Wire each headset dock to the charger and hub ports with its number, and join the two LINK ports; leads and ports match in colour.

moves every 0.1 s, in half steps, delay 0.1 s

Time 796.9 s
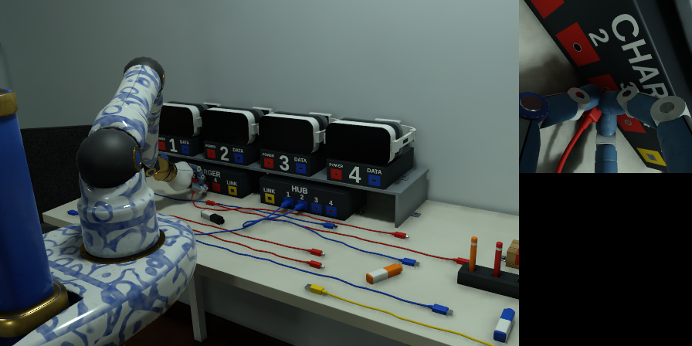C519 R444646649549552570586458471003t500488645i502501641m489507645e432546561

Rt500499500i500500499m499500500
Rt500499500i501501500m499500500
Rt500499500i502501500m498501500
Rt500499500i502502501
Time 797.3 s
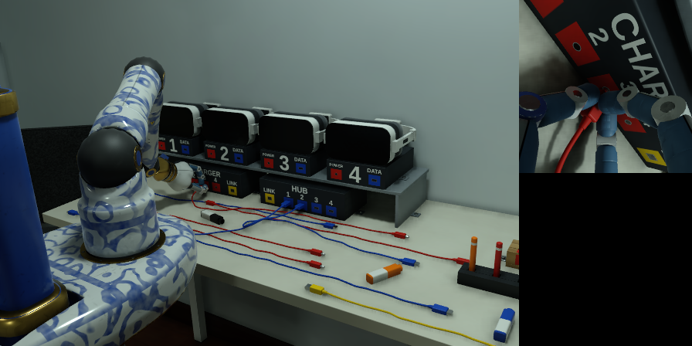C519 R445646649549552570586458471006t500485645i503501640m488508645e432546561

Rm498501500
Ri501501500m499500500
R501500498t500500499
R499500497
R496500494t500499499i502501500m499501500
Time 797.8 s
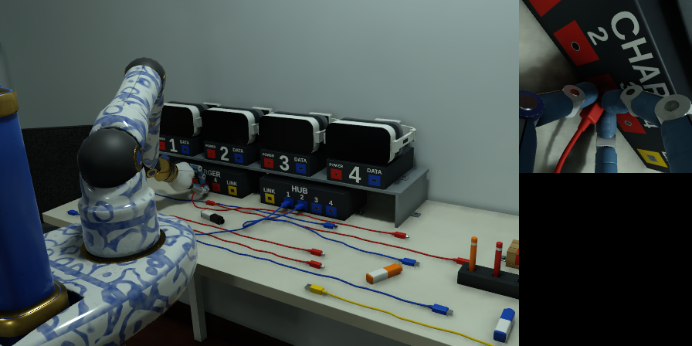C519 R445646649549552570586458471010t500484645i505503641m486508645e432546561

R490500486497500501500t500495500i509505503m496502500
R485498480496500501500t500493501i511506505m495502501
R485498480495500503500t500495502i511506505
R485498482495500503500i508505503m497501501
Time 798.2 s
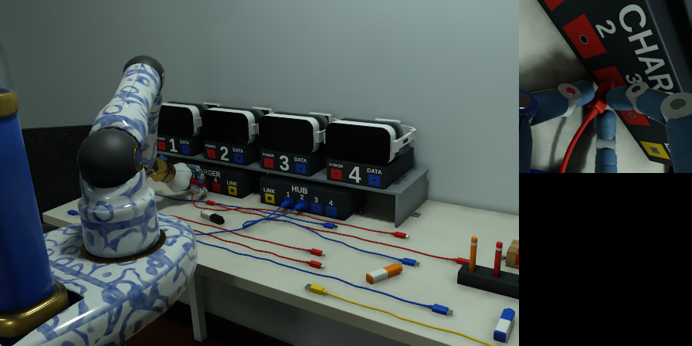C519 R443646646549554569586458472022t500478645i513507644m483510646e431544561

R485498480495500503500i505503502
R485498480495500503500
R491498489
hold
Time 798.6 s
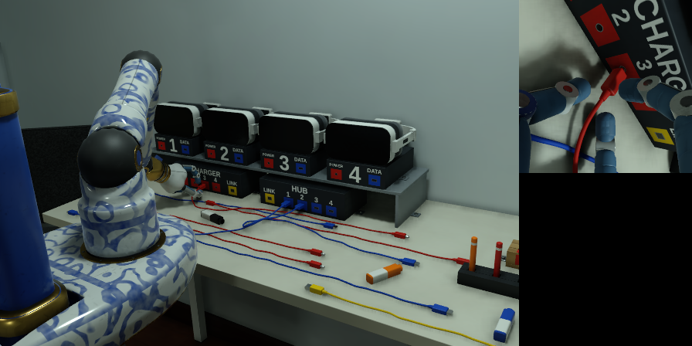C519 R440646642548557567587458473028t500477647i519511646m481511646e430541560

hold
R504502501499502502500t500503500i498499500m502499500
R506502502t500505500i496498500m504498500
R506502502t500505500
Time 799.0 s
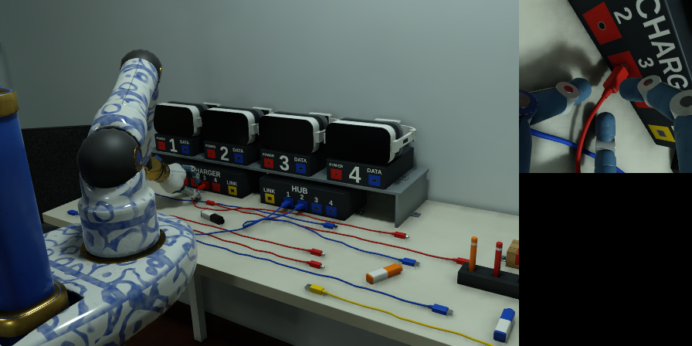C519 R440646642548558566587459473025t500480647i518510647m482510646e431542560

Rt500505500i496498500m504498500
Rt500505500i496498500m504498500
Rt500505500i496498500m504498500
Rt500505500i496498500m504497500
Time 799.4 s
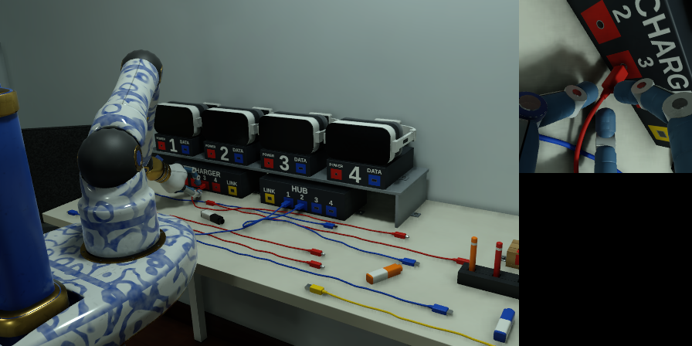C519 R441646642548558566587459473014t500486647i513508647m487508647e431542560

Rt500505500i496497500m504497500
Rt500505500i496497500m504497500
Rt500505500i495497500m505498500
Rt500505500i495497500m505498500
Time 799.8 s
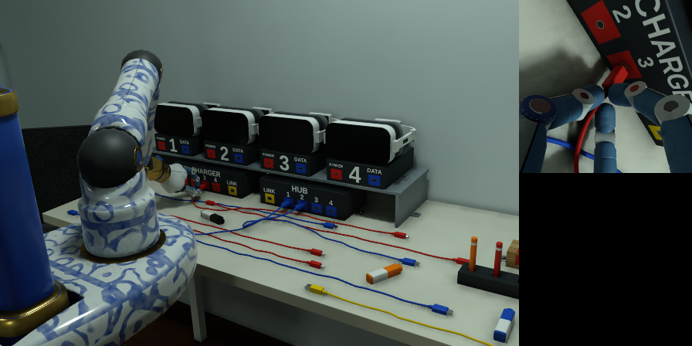C519 R440646642548558566587459473004t500491647i509505647m490505647e431542560

Rt500506500i495497500m506497500
Rt500507499i495497500m506496499
R502498501t500508498i494497499m503498498
Rt500506497i496498498m505497497
